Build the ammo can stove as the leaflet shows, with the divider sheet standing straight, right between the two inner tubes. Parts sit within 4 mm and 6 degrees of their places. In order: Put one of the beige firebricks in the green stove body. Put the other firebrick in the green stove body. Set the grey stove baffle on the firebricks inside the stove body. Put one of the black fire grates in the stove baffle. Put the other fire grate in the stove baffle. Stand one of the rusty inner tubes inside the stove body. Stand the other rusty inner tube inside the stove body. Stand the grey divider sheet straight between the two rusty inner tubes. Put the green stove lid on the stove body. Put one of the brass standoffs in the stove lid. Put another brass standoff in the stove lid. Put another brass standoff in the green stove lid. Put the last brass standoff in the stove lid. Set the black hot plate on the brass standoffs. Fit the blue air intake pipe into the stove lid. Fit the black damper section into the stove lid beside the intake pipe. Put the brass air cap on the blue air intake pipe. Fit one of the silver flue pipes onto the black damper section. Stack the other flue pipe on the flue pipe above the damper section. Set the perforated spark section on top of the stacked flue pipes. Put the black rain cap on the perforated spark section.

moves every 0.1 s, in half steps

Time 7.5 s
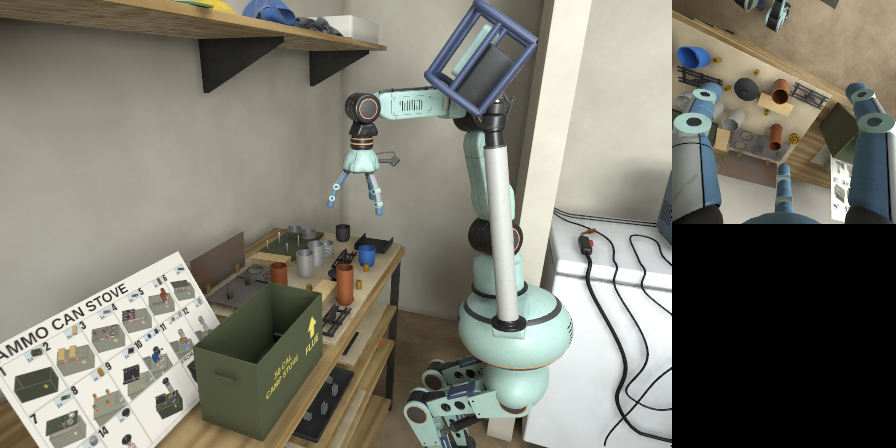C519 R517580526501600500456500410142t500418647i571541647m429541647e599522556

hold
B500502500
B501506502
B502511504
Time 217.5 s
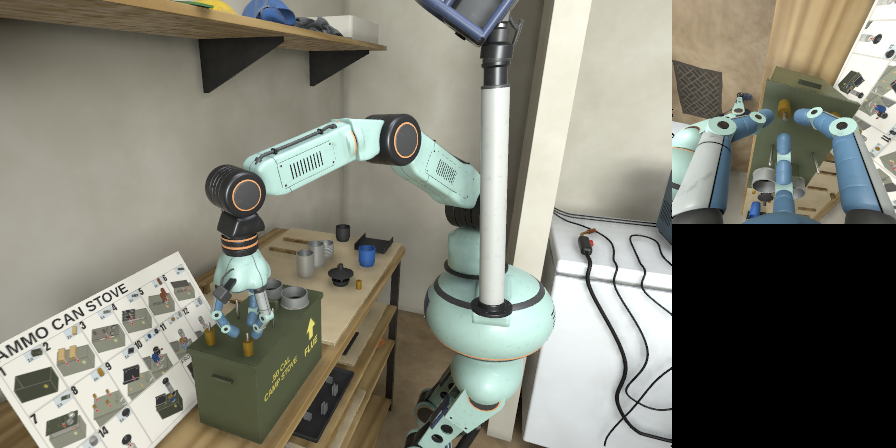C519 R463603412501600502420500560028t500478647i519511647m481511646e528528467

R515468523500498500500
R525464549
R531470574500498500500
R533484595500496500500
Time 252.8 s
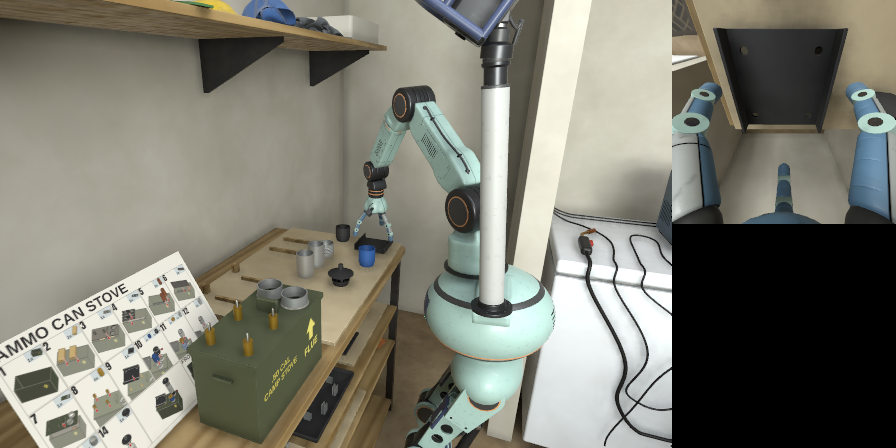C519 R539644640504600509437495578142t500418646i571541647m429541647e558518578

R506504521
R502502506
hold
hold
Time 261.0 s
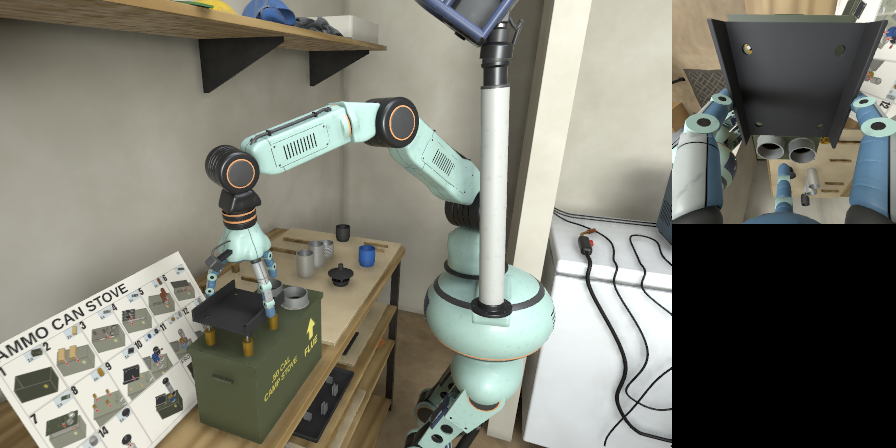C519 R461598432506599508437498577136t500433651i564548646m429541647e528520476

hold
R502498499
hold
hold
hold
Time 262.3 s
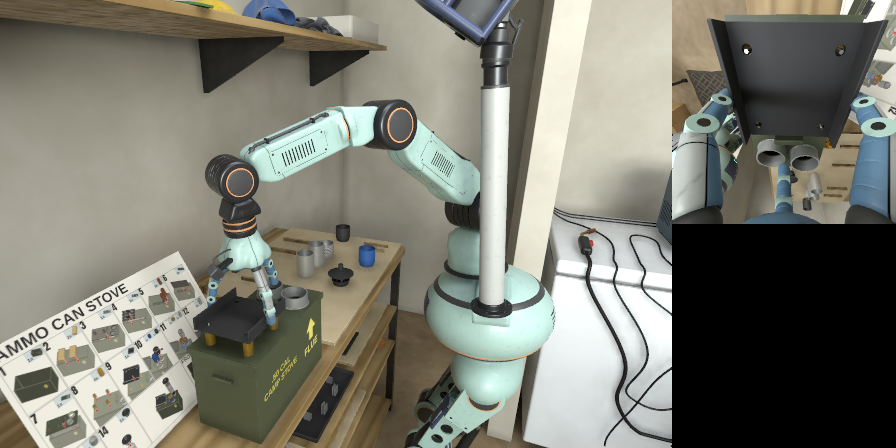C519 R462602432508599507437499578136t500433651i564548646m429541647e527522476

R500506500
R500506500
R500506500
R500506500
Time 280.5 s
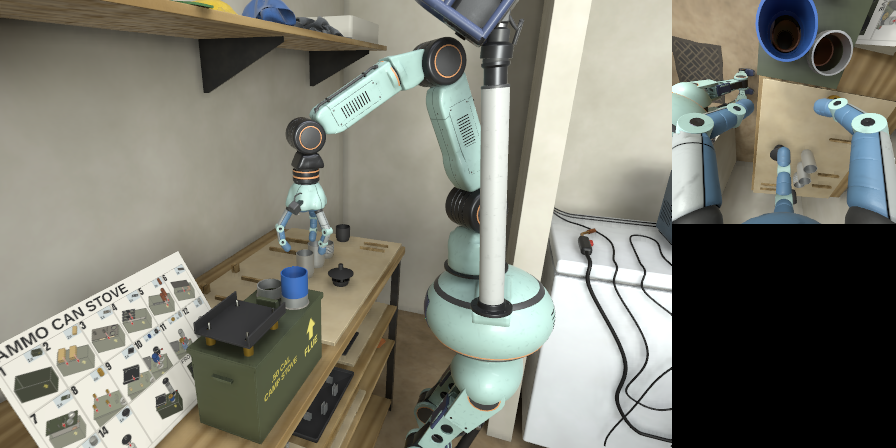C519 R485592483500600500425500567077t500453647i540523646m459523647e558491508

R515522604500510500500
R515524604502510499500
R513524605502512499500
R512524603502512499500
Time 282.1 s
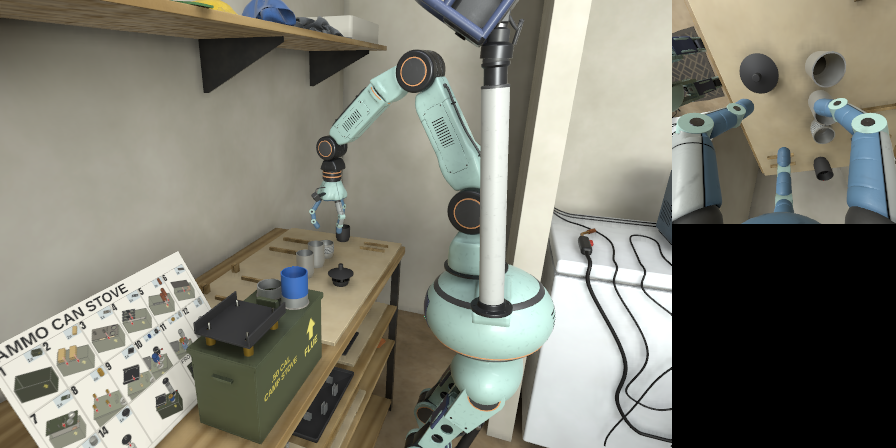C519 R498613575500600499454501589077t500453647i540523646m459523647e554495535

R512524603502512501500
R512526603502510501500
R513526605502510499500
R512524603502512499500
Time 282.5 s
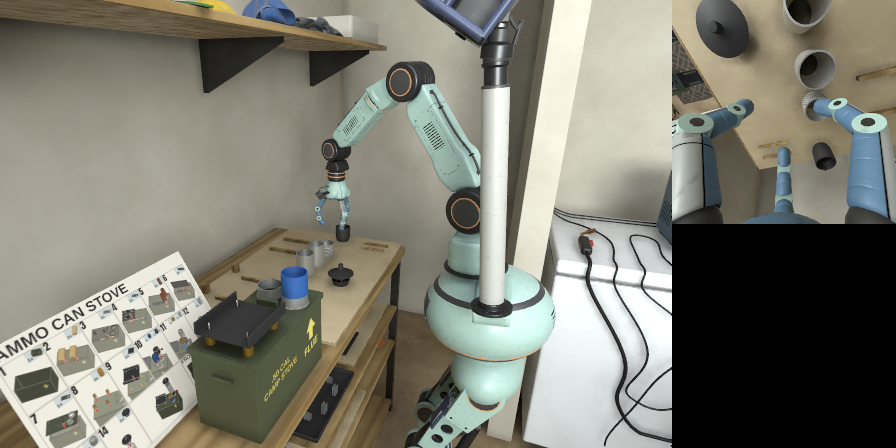C519 R500619598500600500461500592077t500453647i540523646m459523647e550501548

R512524603502512499500
R514524602502512499500
R515526604502512499500
R513526605502512499500
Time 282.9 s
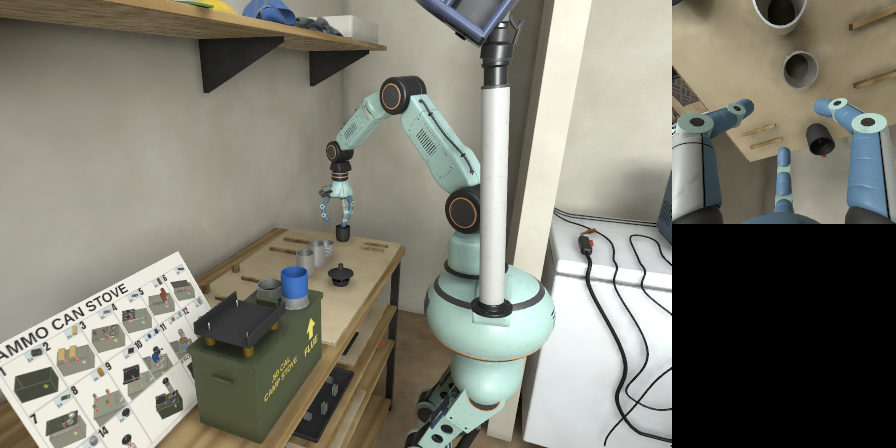C519 R504624620501600500470500595077t500453647i540523646m459523647e547511561

R513528605502512501500
R512530603501512502500
R512532601500510500500
R509534591502510499500
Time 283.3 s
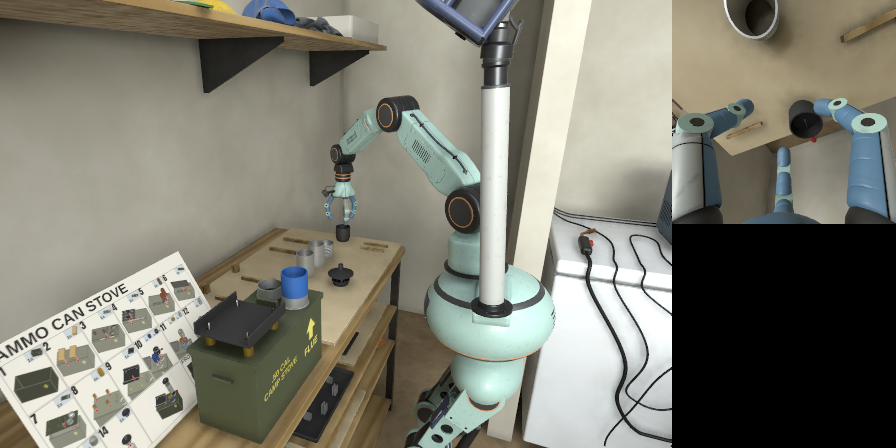C519 R506631643500600499478501598077t500453647i540523646m459523647e546525576

R505536578502508501500
R500532556502506501500
R498528534
R498516515
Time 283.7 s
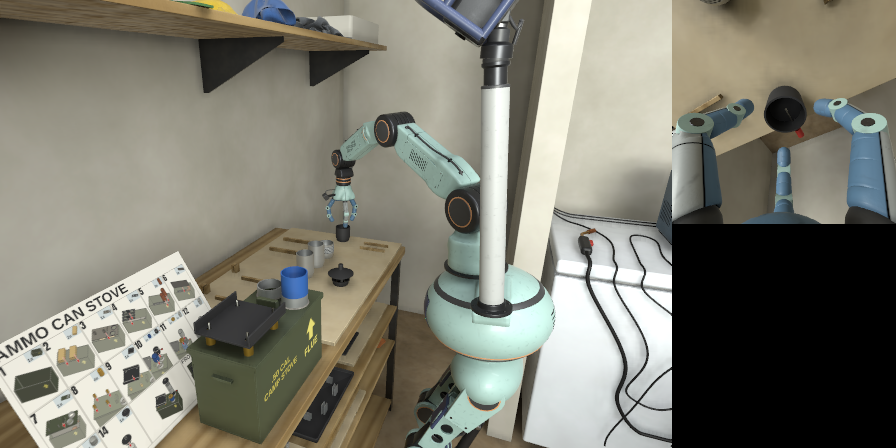C519 R506638653500600500482500598077t500453647i540523646m459523647e545537585

R499506502
hold
hold
hold
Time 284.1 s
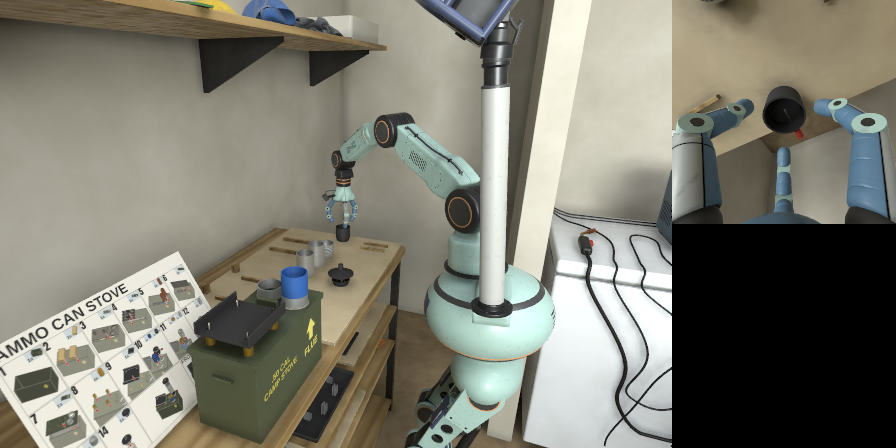C519 R506638653500600500482500598077t500453647i540523646m459523647e545538585

R501512502500502500500
R499524502500504500500
R499532502500504500500
R500534500
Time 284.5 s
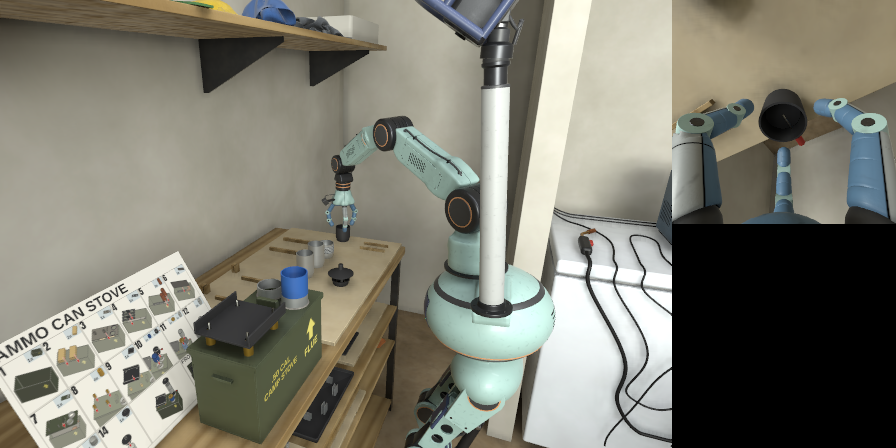C519 R506643654500600500484500599077t500453647i540523646m459523647e545541586

R500528500
R500520500
hold
hold
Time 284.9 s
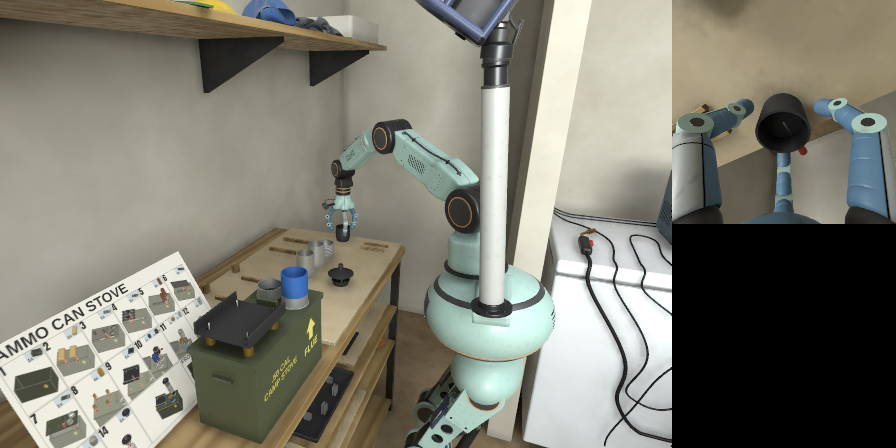C519 R506647654500600500484500599077t500453647i540523646m459523647e544543587

R500500500
hold
Rt500505500i496498500m504497500
hold
Rt500505500i496498500m504498500
Rt500505500i496498500m505498500
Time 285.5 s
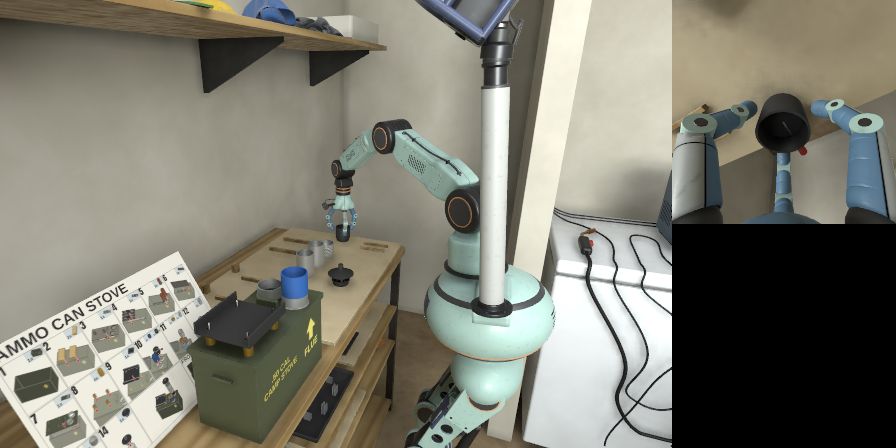C519 R506647654500600500484500599069t500458647i537521647m463521647e544543587

Rt500505500i496498500m505498500
Rt500506500i496498500m505497500
Rt500506500i496498500m505497500
Rt500506500i496497500m505497500
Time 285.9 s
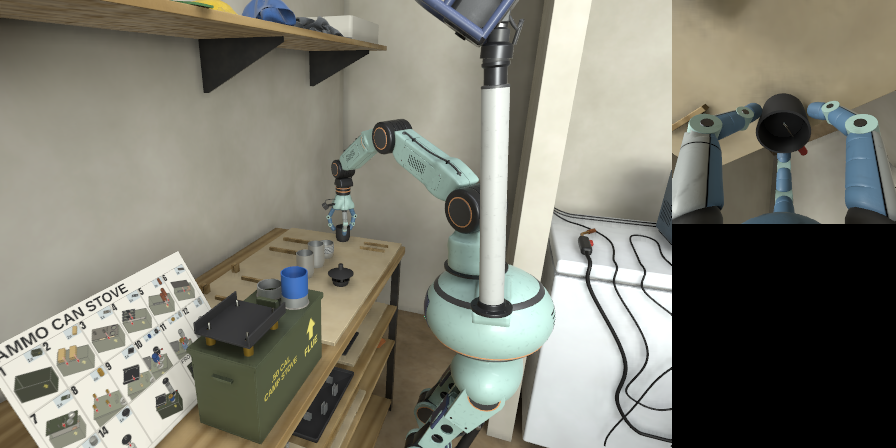C519 R506647654500600500484500599058t500464647i533519647m468519647e544543587

Rt500500499i496497500m501499500
Ri499499500
Rt500508498i493496498m508495497
Rt500515496i486493495m516491494
Rt500519495i480489493m521488492
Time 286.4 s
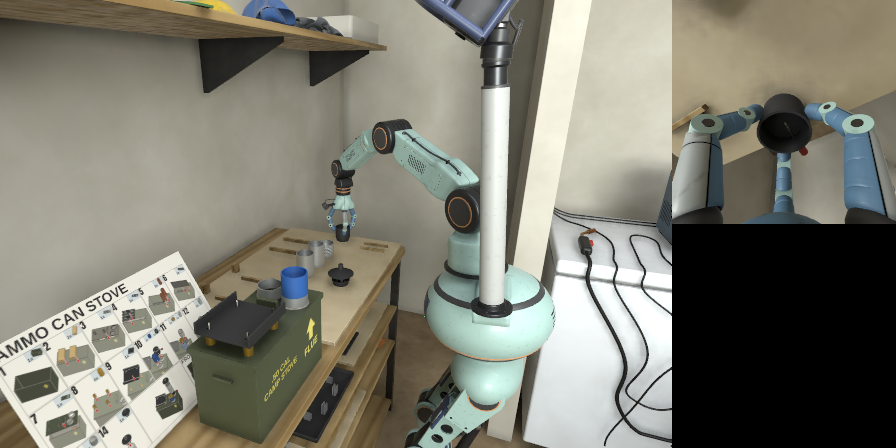C519 R506647654500600500484500599053t500466646i531518646m470518646e544543587

Ri481489493
Rt500516495m520487492
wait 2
R500478500
R499456496
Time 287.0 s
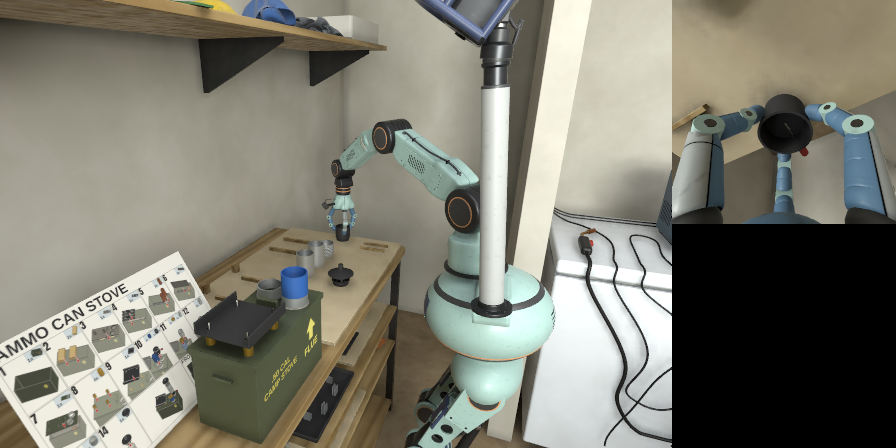C519 R506645654500600500484500599052t500468646i530518646m470518646e544542586

R495438476
R489432451
R484436427
R479448410
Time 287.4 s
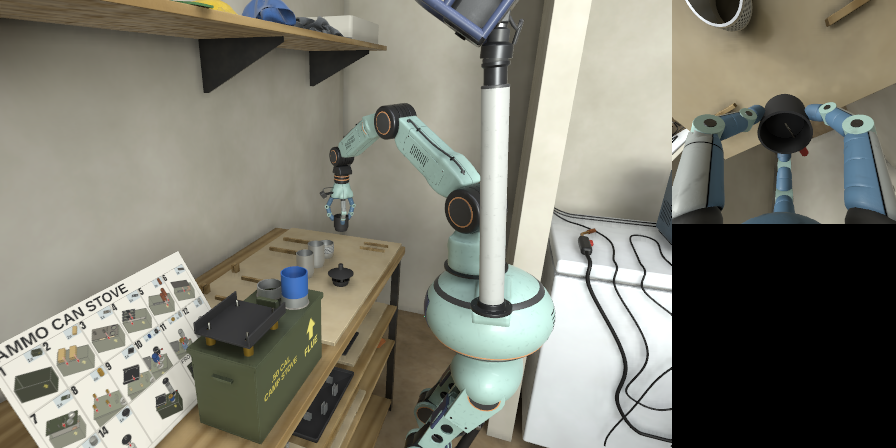C519 R504632644500600501484499599052t500468646i530518646m470518646e545528578

R477460403
R476466401
R478472398
R477474396
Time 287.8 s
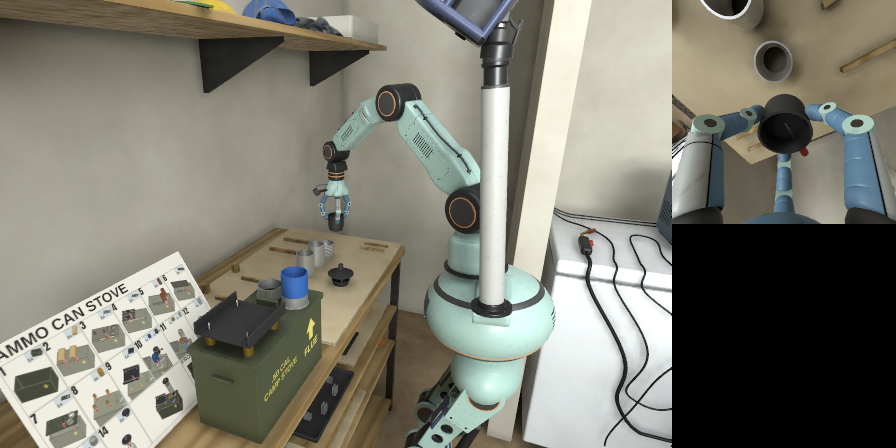C519 R499624622500600501484499599052t500468646i530518646m470518646e545514564

R478476398
R475476397
R475478397
R477478396
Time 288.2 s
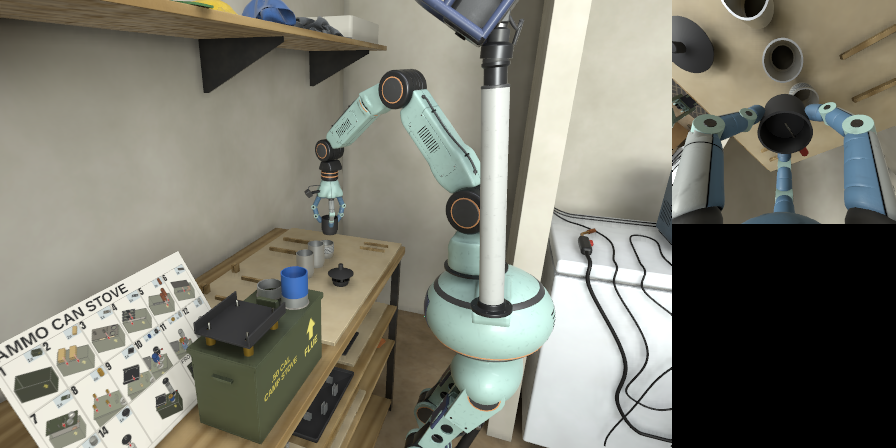C519 R494619600500600501484499599052t500468646i530518646m470518646e546505551

R478476398
R476476399
R475478397
R476478399
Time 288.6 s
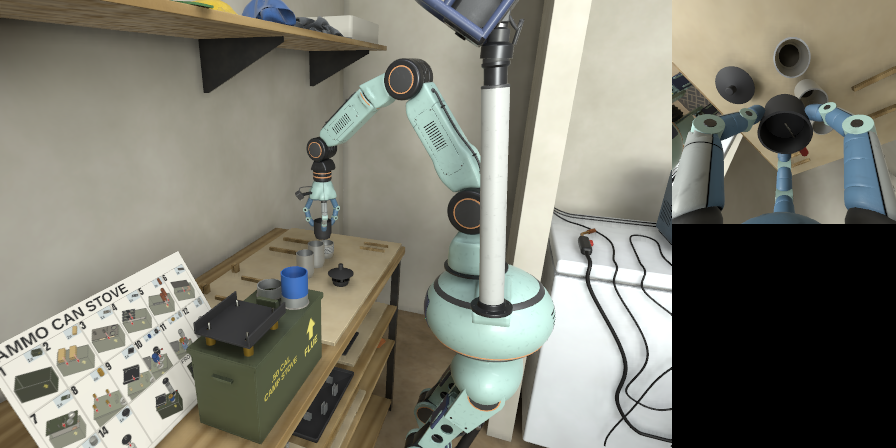C519 R489614577500600501484499599052t500468646i530518646m470518646e548499539

R478476398i480489492
R477476396498500501500
R476476399
R476478399
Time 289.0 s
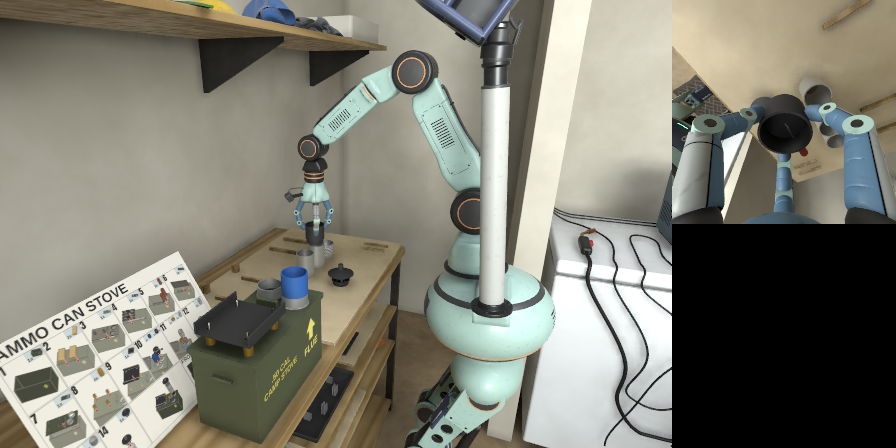C519 R483609554500600501484499599052t500468646i530518646m470518646e550495529

R477478396
R478476398
R476476399
R476478399
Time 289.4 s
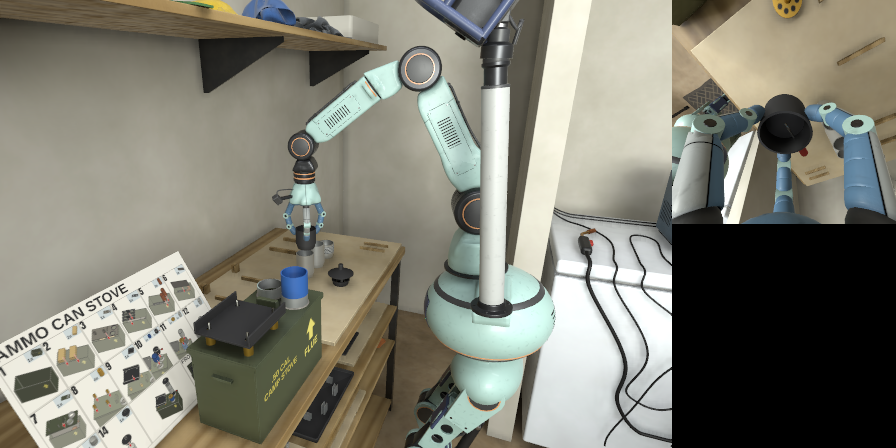C519 R478604531500600501484499599052t500468646i530518646m470518646e551494521

R476478399
R478476398
R477476396t500514495m522491492
R477478396498498501500
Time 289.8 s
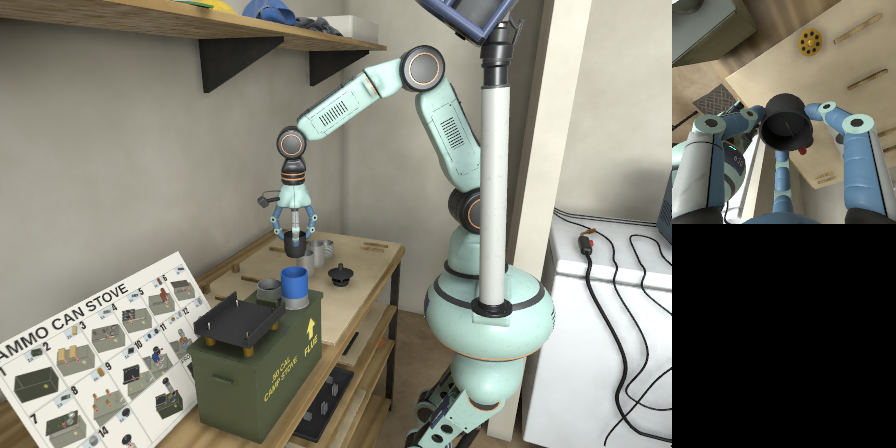C519 R473599509500600501484499599052t500469646i531517646m468516646e549494515

R476478399
R476478399
R477482396
R477484396i479491492m523492492
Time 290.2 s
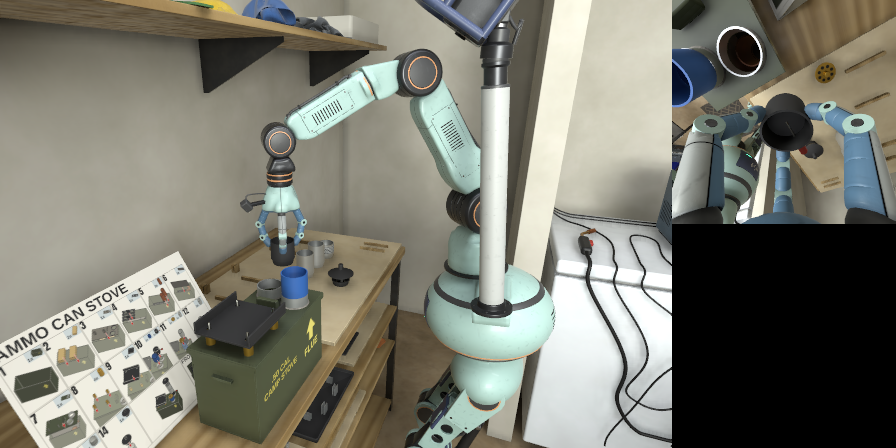C519 R468595486500600501483499599052t500469646i531517646m469517646e545497507

R479490402
R480498414
R486510439
R491516463
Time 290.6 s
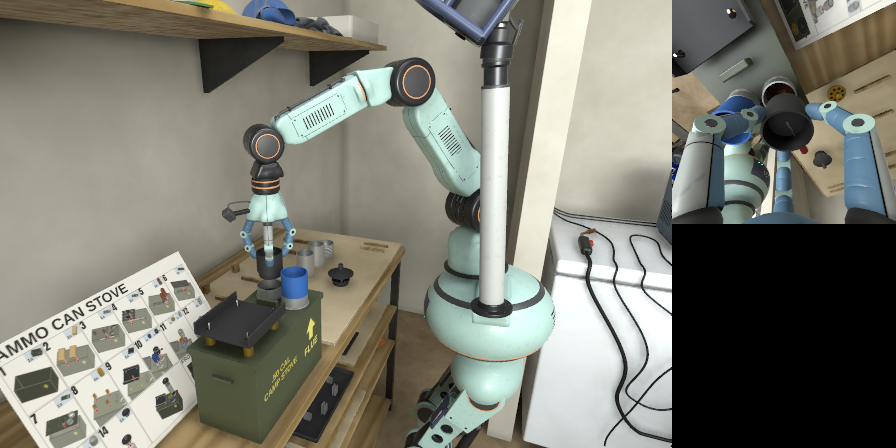C519 R464594467500600501483499599052t500469646i531517646m469518646e539502499

R496512487i478492492
R499504496
hold
Rt500512496i477492492m523492492
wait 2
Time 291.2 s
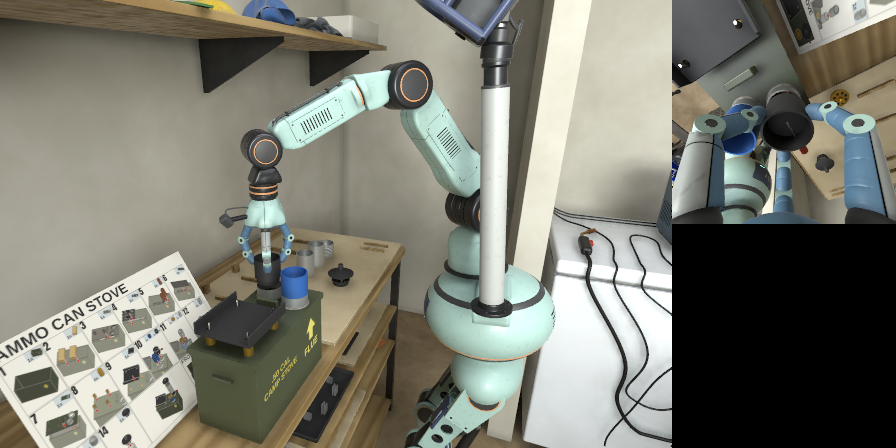C519 R463596465500600501483499599052t500470646i531518646m469518646e538503498

hold
R502500501500498500500
R504502501502496501500
R506502498502496501500
R506502498
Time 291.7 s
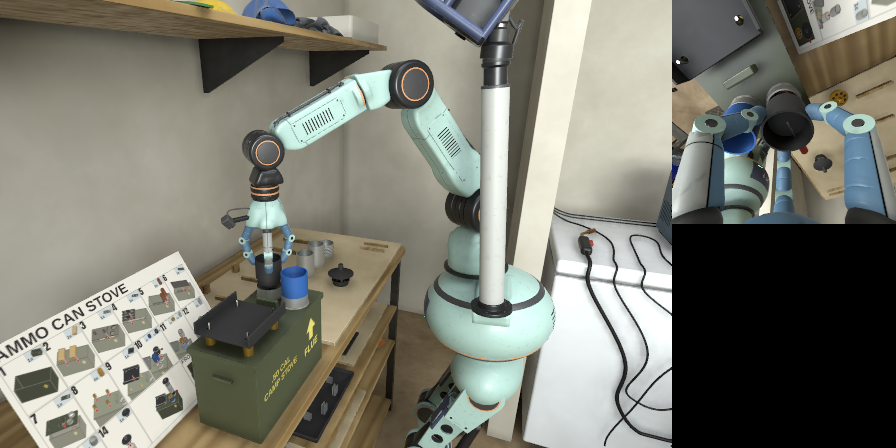C519 R464596465500600502481498598052t500470646i531518646m469518646e539502497

R502502501502498499500t500511497i477493492m524493492
hold
hold
hold
hold
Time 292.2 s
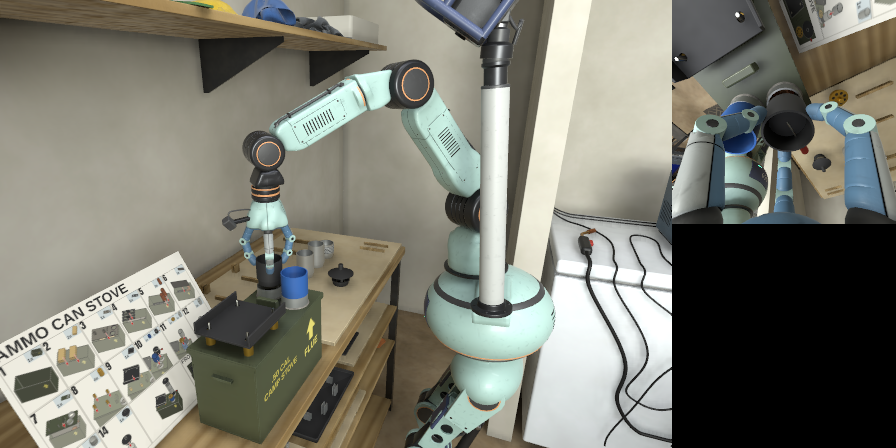C519 R464597466500600502480498598052t500470646i531518646m470519646e539502497

R500502500
R499506498
R499510498
R500510500
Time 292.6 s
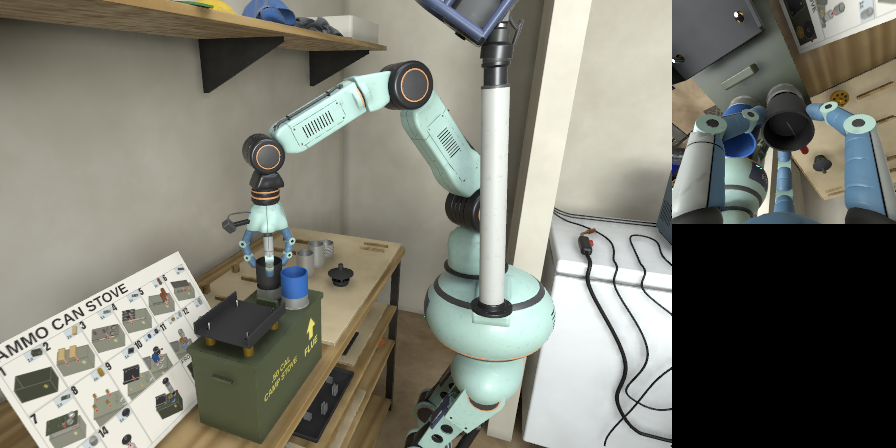C519 R464599465500600503480498598052t500470646i531518646m470519646e538503497

R501508502
R500510500
R500510500
R500510500t500509497i476493492m524493492
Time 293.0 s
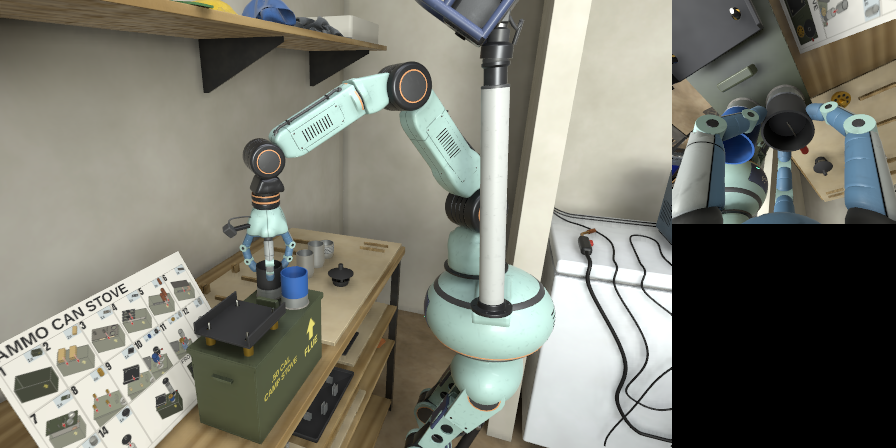C519 R464601465500600502480498598052t500470646i531518646m470519646e537503497

R500508500
R500508500
R500508500
R500498500
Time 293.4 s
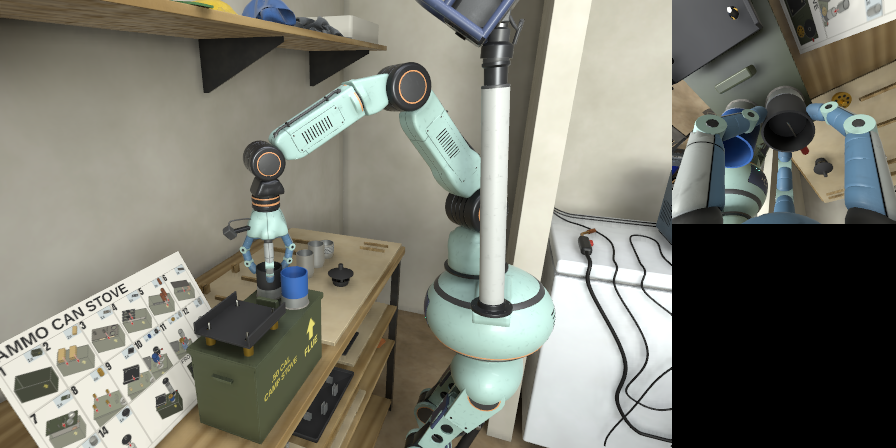C519 R464602465500600503480498598052t500470646i531519646m470519646e537504497

hold
R500500500t500508498i475494492
hold
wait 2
R502500499
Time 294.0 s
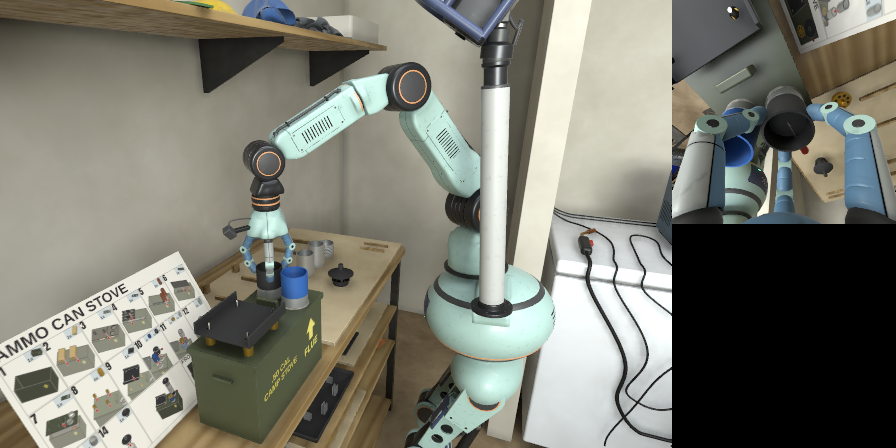C519 R464602465500600502480498598052t500470646i531519646m470519646e537504497

R501498498m525493491
R501500498i475493491
hold
hold
Rm525494491
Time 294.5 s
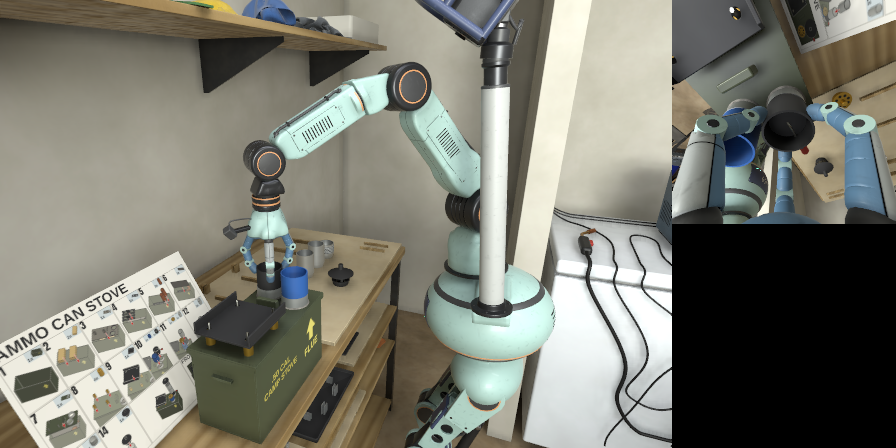C519 R464602465500600502480498598052t500471646i531519646m470520646e537504497

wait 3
R500502500t500503499i487496497m513496497
Rt500499500i499500500m500499500
Rt500498500i502501500m498501500
Rt500496500i503502500m497502500
Rt500488500i507504500m493504500
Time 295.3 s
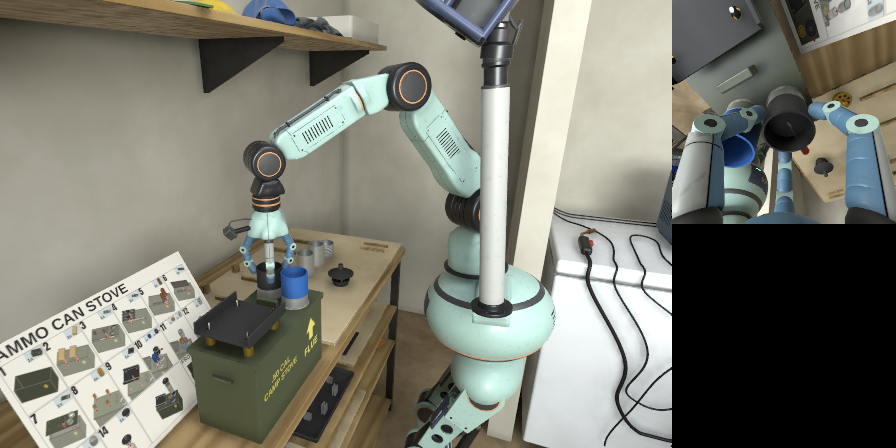C519 R464602465500600503480497598059t500467646i535521647m467521647e537504497

hold
Ri502501500m497500500
Rt500498500i499499500
R500494500
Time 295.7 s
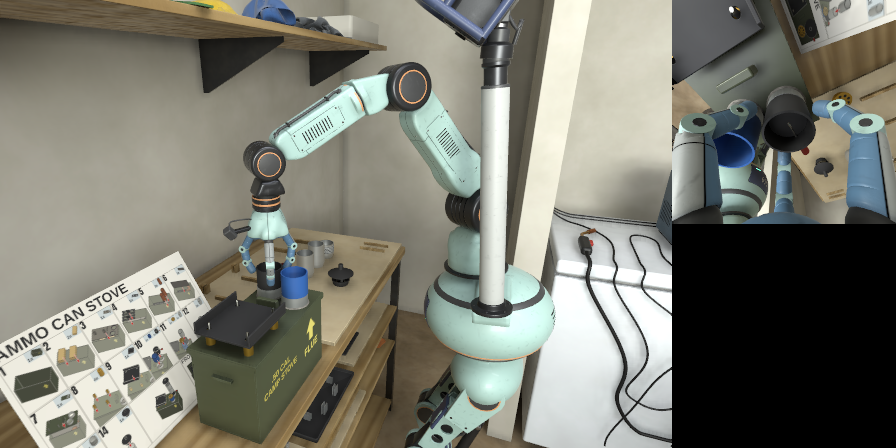C519 R464602465500600503480497598071t500458646i538522647m462522647e537504496

R500486500m501499500
R500476500
R500468500
R500468500
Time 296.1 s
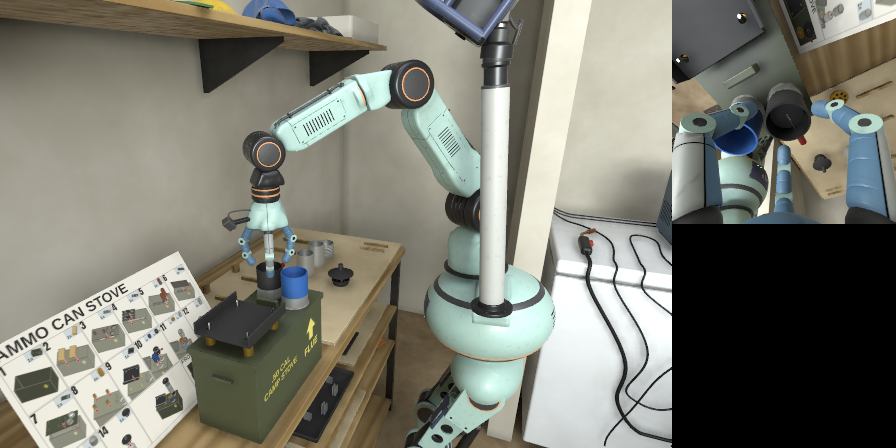C519 R464596465500600502480498598069t500458646i537522647m463522647e539503497

R500474500
R500482500
hold
R500498500
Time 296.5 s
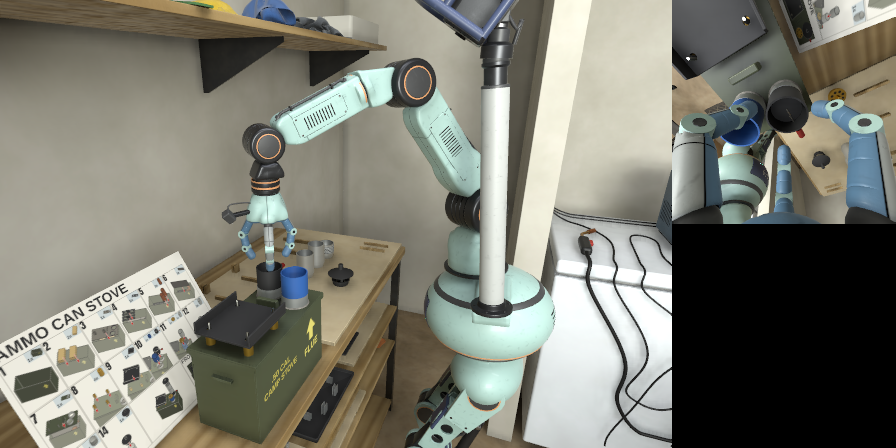C519 R464593465500600503480498598069t500458646i537522647m463522647e540502498

hold
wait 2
R506482507t500511500i490494500m510494500
R513464517500498500500
R514466548500494500500t500512500i489494500m511494500
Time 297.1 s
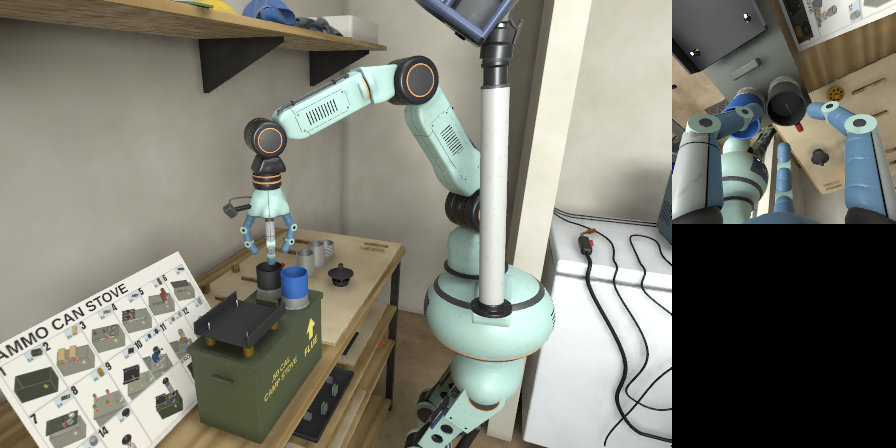C519 R466589467500600502479498598054t500466646i531518647m470518647e542500499

R509484579499490498500t500512500i489494500m511493500
R499510594498488499500t500503499i495497498m505497498
R490534599498486499500t500513496i483490493m517490493
R483550595500486500500t500503499i496497498m504497498
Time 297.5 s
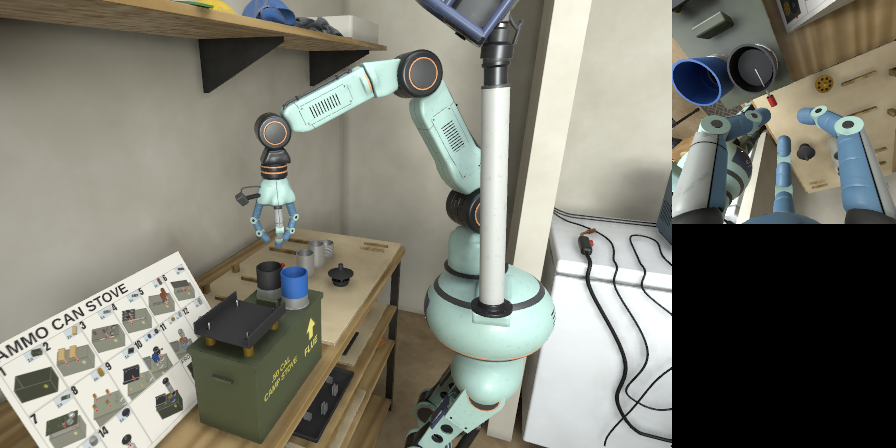C519 R466590486500600500471500596031t500476645i520512645m480511645e545497507

R478558588500486500500t500513496i485491494m515491494
R475570576500488500500t500497503i504502504m495503504
R471582563500492500500t500505499i494497498m506497498
R464592548501494502500t500494503i508505504m492505504
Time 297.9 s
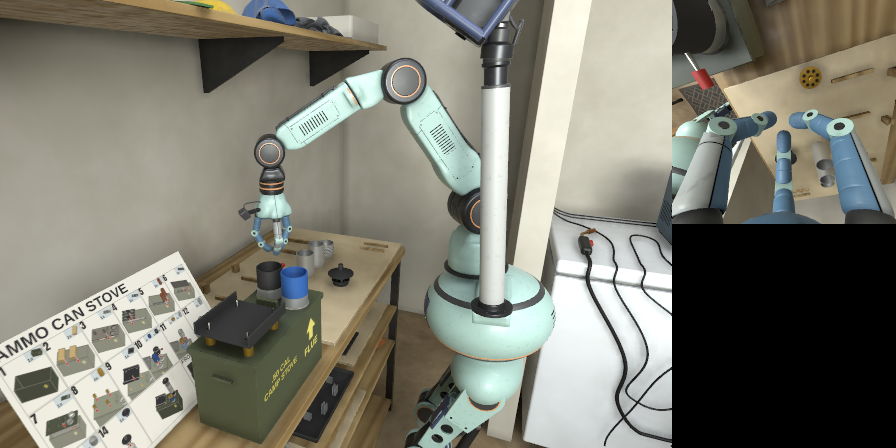C519 R461606503501600500463501593018t500481645i514508644m486508644e537502512

R462596534501494502500
R461600524
R459598517501498502500
R461594510
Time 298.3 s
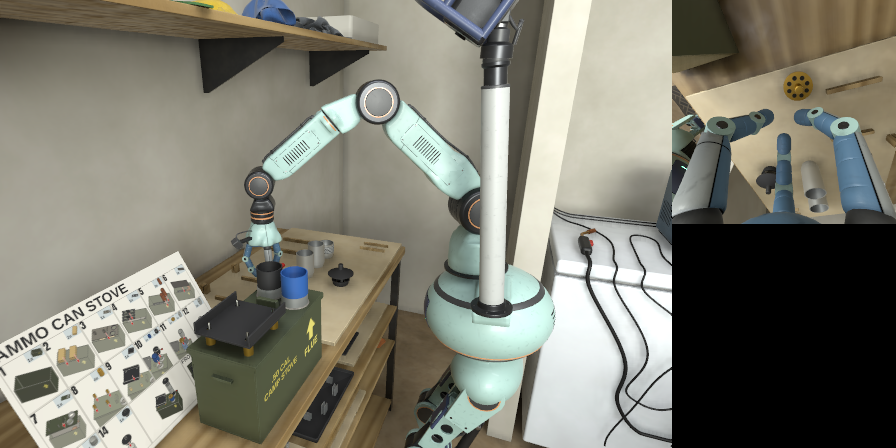C519 R452627509500600500460500592028t500478646i519511646m481511646e523514514

R466584504500498500500
R475564501
R484542501501500502500
R492520500
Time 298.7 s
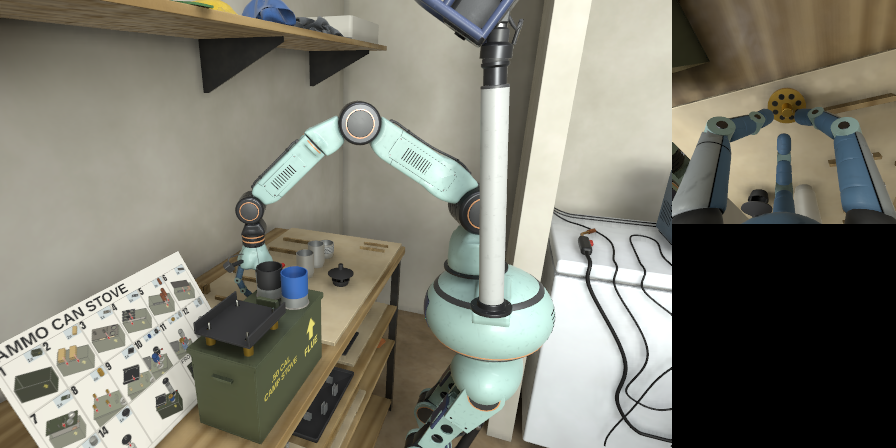C519 R446642510501600500459500591029t500478647i519511646m481511646e514525514

hold
hold
hold
hold
R498516501
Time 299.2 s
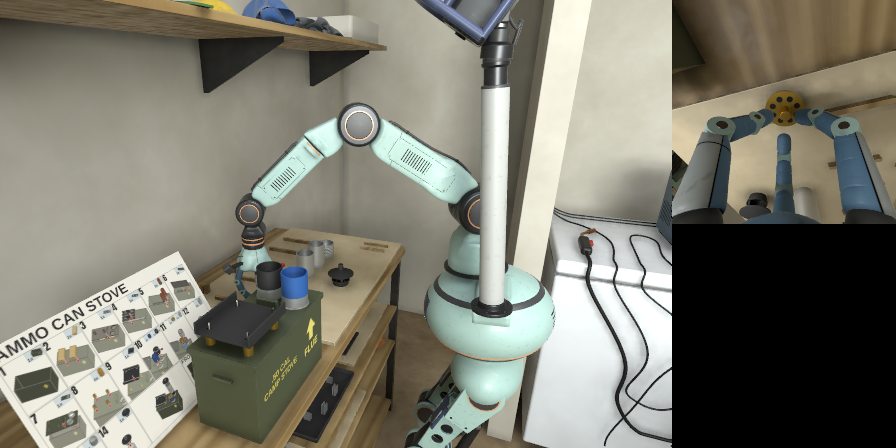C519 R446643510500600500459500591029t500478647i519511646m481511646e514525514

R497532503
R499536502
R498530501
R500516500
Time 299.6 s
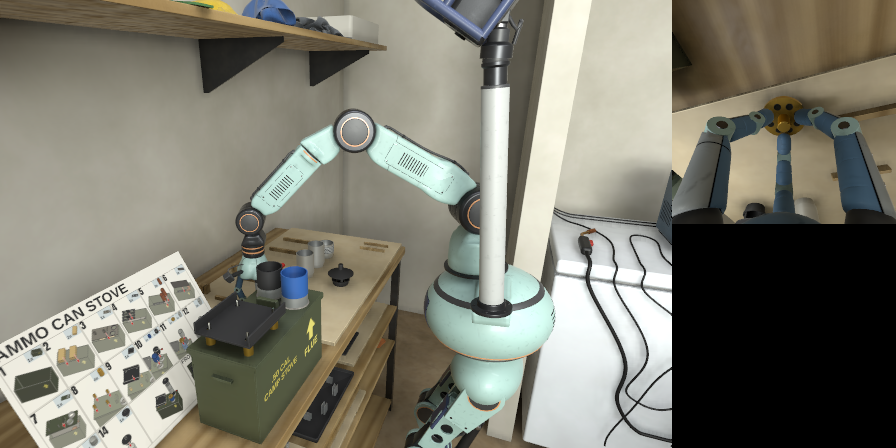C519 R446650510500600500459500591029t500478647i519511646m481511646e511530514

hold
hold
hold
Rt500505500i497498500m504498500
hold
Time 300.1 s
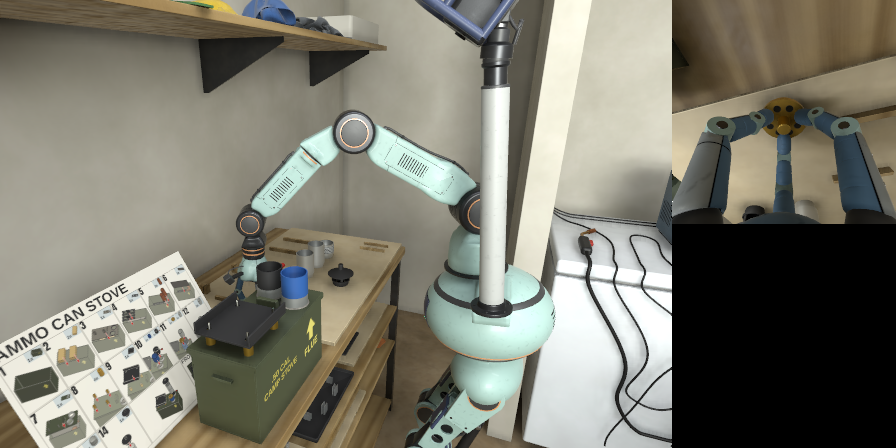C519 R446650510500600500459500591027t500479647i519511646m481511646e511530514

Rt500505500i496498500m504498500
Rt500505500i496498500m504498500
Rt500505500i496498500m504498500
Rt500505500i496498500m504497500
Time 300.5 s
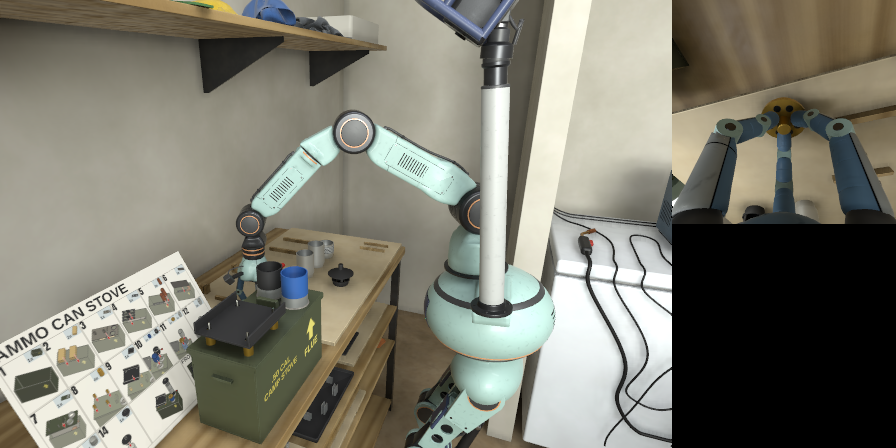C519 R446650510500600500459500591016t500485647i514509646m486508647e511530514

Rt500503500i496498500m504497500
Rt500499500i496497500m499500500
Rt500504498i496497498m505497497
Rt500511494i489493493m513492492
Rt500515493i486492491m517490490
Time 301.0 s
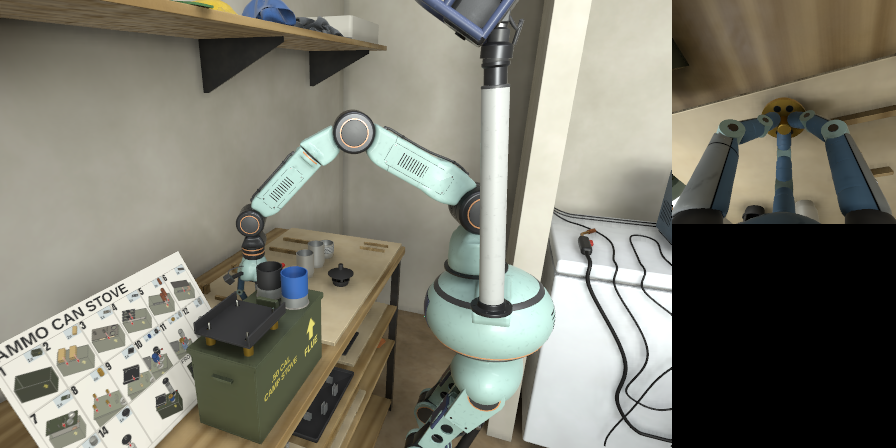C519 R446650510500600500459500591011t500487647i512507646m488507646e511530514

hold
Rt500513494m515491491
Rt500512494m515490491
hold
hold
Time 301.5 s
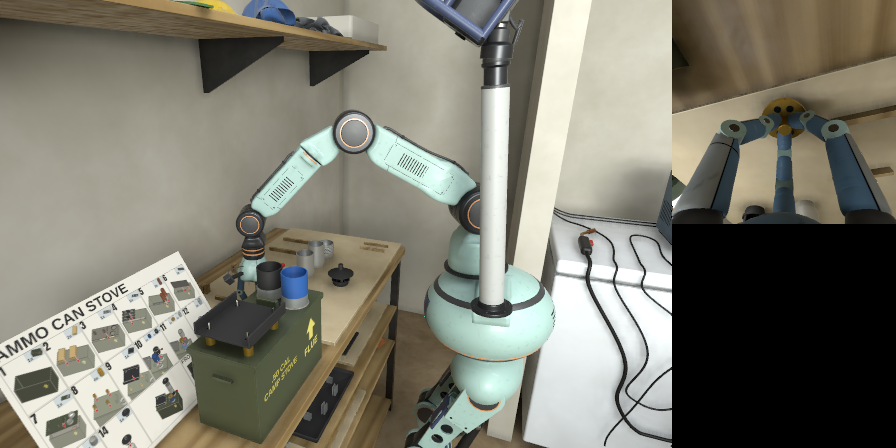C519 R446650510500600500459500591010t500488646i511507646m488508646e511530514

R502480499
R506458500
R519438501
R531422499t500513493i485492491m516489490
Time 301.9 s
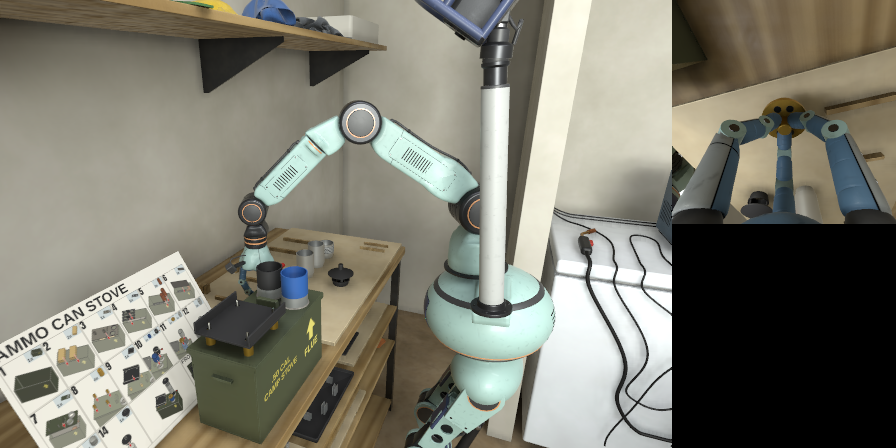C519 R448640510500600500459500591010t500488646i511507646m488508646e515524514

R536408495t500514492i483491489m518488488
R539404492t500516491i481490488m520487487
R540404488t500517491i481489487m521486486
R541404483
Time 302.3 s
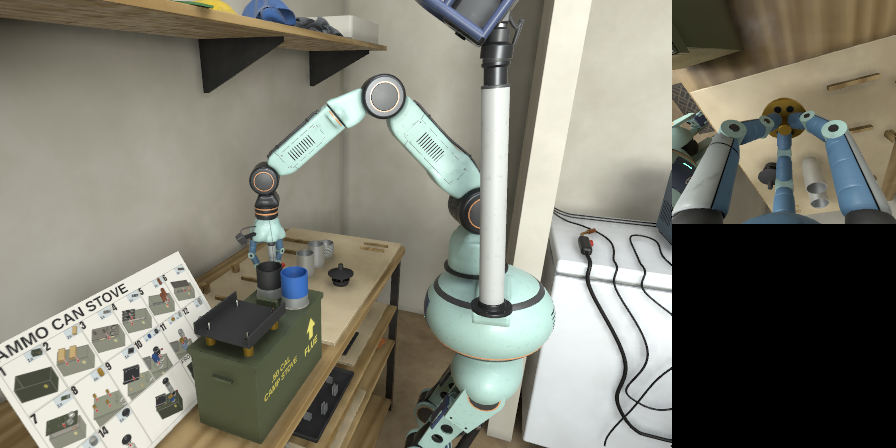C519 R457619508499600500459500591010t500488646i511507646m488507646e528509514

R541408477
R543408470
R542414460
R541418450
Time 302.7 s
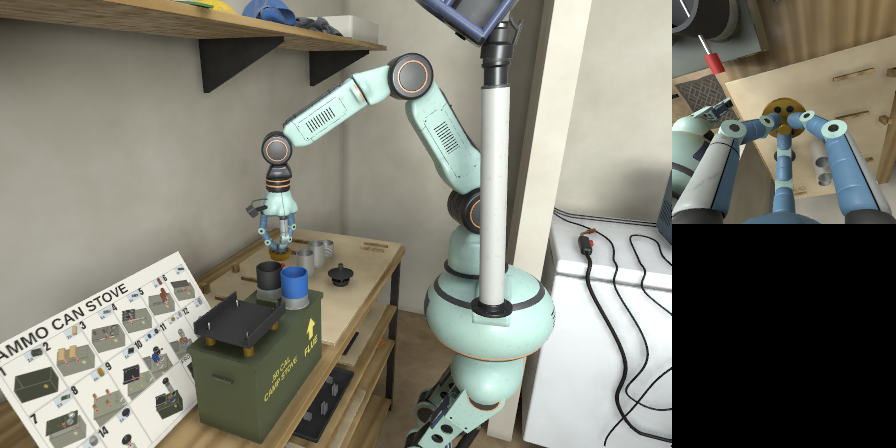C519 R466600500499600500459500591010t500488646i511507646m488507646e542498512

R540428438
R536436426
R533452415
R528464406
